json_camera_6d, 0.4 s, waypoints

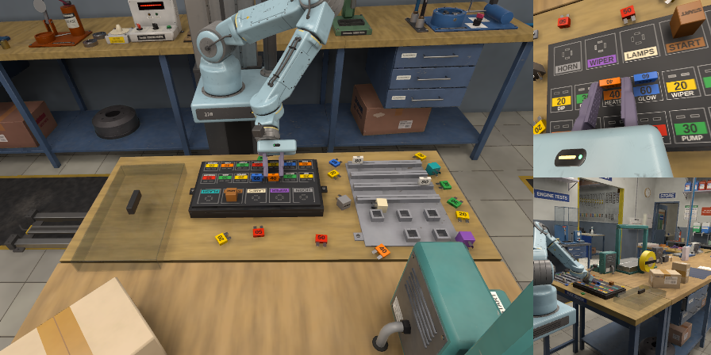R 4 -13 876, 1 97 -23, -100 2 3, 29. Base. Camera 1485, -5 -75 -66
{"arm": {"position": [0.004, -0.013, 0.876], "rotation": [-0.037, -0.229, -0.973, -0.999, 0.022, 0.033], "gripper": 0.029}, "base": [0.000, 0.000, 0.000]}

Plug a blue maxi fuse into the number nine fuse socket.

{"arm": {"position": [0.003, -0.029, 0.862], "rotation": [-0.048, -0.219, -0.975, -0.999, 0.022, 0.045], "gripper": 0.029}, "base": [0.000, 0.000, 0.000]}
